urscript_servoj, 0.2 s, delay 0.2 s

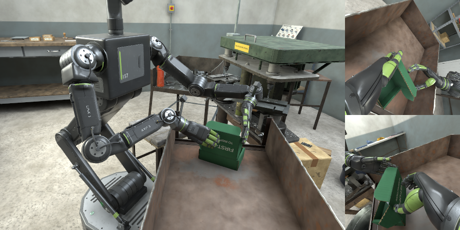R joints 27 20 -64 110 -6 -53 108, 446 90 764, 19 76 -62, 98 -21 4, 62, tips 15 9 125, 21 85 125, 4 86 125, -12 86 122, -28 88 110. L joints 46 22 -14 53 83 -103 16, 501 167 811, -69 -66 -28, -69 50 52, 30, tips 55 -104 75, 26 -143 96, 4 -153 102, -18 -147 92, -40 -123 85. Torso joints 330. Base. Camera 740 -744 1253, -46 79 -41, 86 51 2
servoj([0.4767, 0.3497, -1.1108, 1.9193, -0.1035, -0.9316, 1.8816]) # right
rq_move(91) # right
set_thumb([0.015, 0.009, 0.125]) # right
set_index([0.021, 0.085, 0.125]) # right
set_middle([0.004, 0.086, 0.125]) # right
set_ring([-0.012, 0.086, 0.122]) # right
set_little([-0.028, 0.088, 0.110]) # right
servoj([0.8032, 0.3839, -0.2483, 0.9170, 1.4568, -1.8060, 0.2750]) # left
rq_move(176) # left
set_thumb([0.055, -0.104, 0.075]) # left
set_index([0.026, -0.143, 0.096]) # left
set_middle([0.004, -0.153, 0.102]) # left
set_ring([-0.018, -0.147, 0.092]) # left
set_little([-0.040, -0.123, 0.085]) # left
set_torso([0.330])
set_base([0.000, 0.000, 0.0000])

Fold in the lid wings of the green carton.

servoj([0.4465, 0.3381, -1.1012, 1.9316, -0.1512, -0.9530, 1.9026]) # right
rq_move(96) # right
set_thumb([0.016, 0.011, 0.125]) # right
set_index([0.021, 0.086, 0.125]) # right
set_middle([0.004, 0.085, 0.125]) # right
set_ring([-0.013, 0.087, 0.122]) # right
set_little([-0.028, 0.088, 0.109]) # right
servoj([0.8125, 0.3811, -0.2526, 0.9047, 1.4494, -1.7989, 0.2533]) # left
rq_move(177) # left
set_middle([0.005, -0.153, 0.102]) # left
set_ring([-0.018, -0.145, 0.094]) # left
set_base([0.000, 0.000, -0.0001])
